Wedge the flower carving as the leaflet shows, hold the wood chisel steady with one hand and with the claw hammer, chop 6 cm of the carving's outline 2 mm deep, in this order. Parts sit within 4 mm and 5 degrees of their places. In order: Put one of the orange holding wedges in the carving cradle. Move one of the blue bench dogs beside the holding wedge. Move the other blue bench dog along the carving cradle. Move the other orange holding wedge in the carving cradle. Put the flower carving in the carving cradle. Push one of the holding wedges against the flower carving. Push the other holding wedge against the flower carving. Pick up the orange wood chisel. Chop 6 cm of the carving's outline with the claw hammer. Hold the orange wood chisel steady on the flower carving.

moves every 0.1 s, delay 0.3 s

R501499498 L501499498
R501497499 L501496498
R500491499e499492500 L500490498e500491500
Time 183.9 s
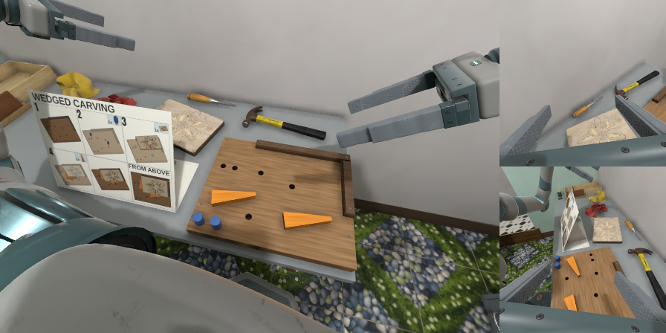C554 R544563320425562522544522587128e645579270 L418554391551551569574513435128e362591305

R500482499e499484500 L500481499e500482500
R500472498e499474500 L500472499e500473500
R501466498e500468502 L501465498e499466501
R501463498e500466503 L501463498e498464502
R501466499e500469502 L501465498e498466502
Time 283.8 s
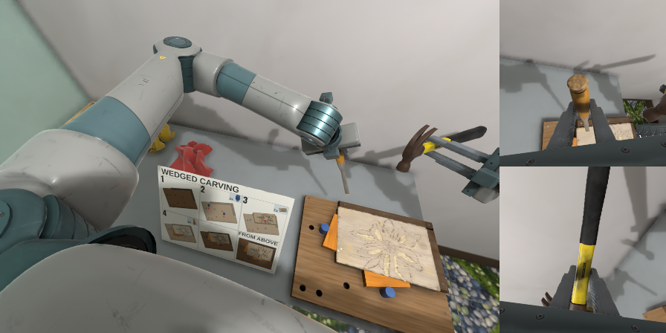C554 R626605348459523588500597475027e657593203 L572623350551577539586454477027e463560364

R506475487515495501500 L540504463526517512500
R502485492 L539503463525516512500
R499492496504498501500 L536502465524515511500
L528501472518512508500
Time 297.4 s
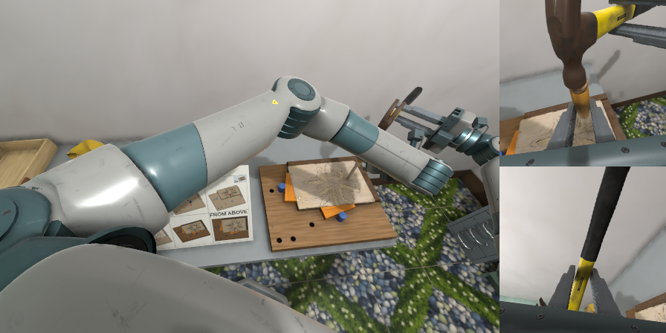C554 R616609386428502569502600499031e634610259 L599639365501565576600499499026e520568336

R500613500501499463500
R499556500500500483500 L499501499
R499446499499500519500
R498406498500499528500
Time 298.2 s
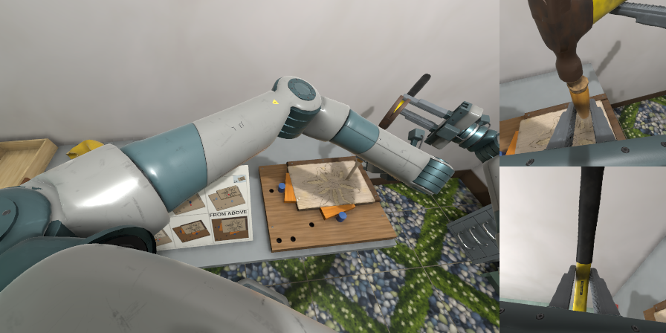C554 R616589386428488569484599500027e635607260 L599639365501565576600499499027e520568335

R499445499499499519500
R498405498500499528500
R500433500501500517500
R499539500500500485500
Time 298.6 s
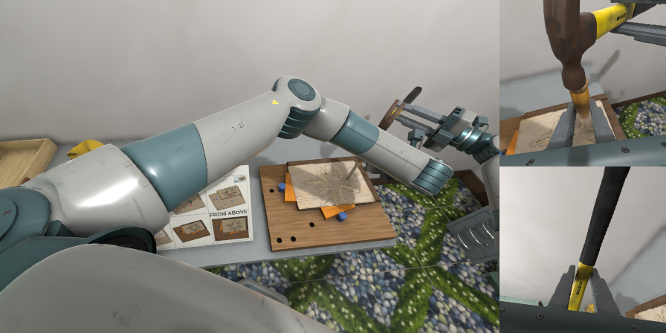C554 R617609387428503569503600499031e634609261 L599639365501565576600499499027e520568335

R500615500501500463500
R499556499500499483500
R499448499499499519500
R497417497500499524500
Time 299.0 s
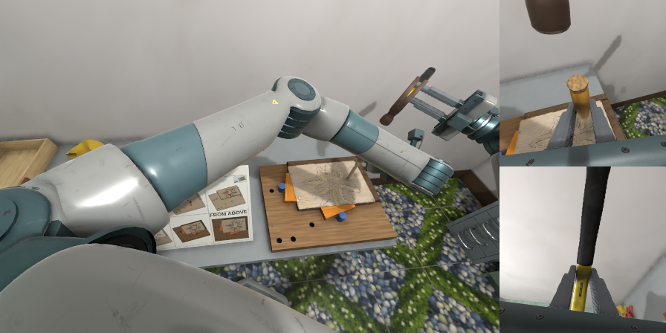C554 R617596387428496569494600500027e635607261 L599639365501565576600499499027e520568336

R499442498502500514500
R498483497501500503500
hold
R499500499
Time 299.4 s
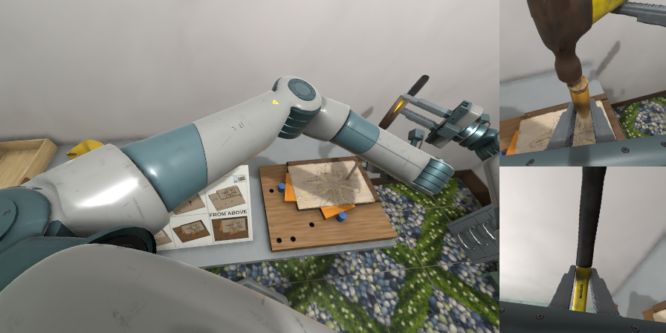C554 R617593387428491569487599499027e635606261 L599639365501565576600499499027e520568335

R498498499
hold
hold
R500485501499500505500
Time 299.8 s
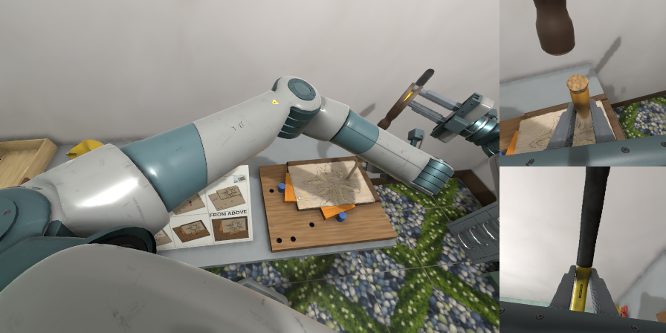C554 R617592387428491569488599500027e635607261 L599639365501565576600499499027e520568335

R501487503499500504500
R501551504499500484500
R500610502499500465500
R499553500499500484500e493504507
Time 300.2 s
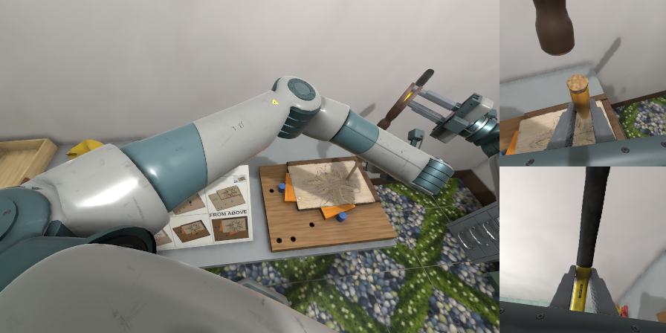C554 R617590387428489569485599500027e635606261 L599639365501565576600499499027e520568335

R499445498499500519500
R499405498501499527500
R501433500502500517500
R500539500500499485500
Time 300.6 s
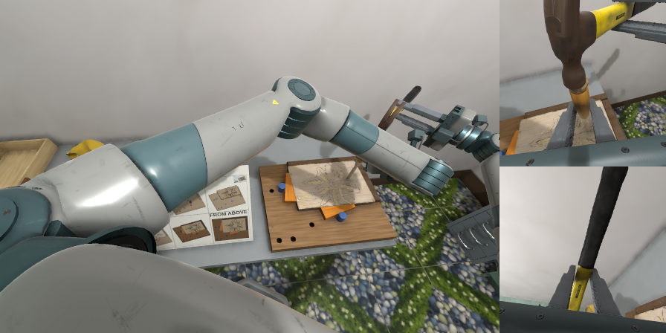C554 R618609389428503569502600498030e633607263 L599639365501565576600499499027e520568335

R501615500500500463500
R500556500500500483500
R500446499499500519500
R497406497501499527500
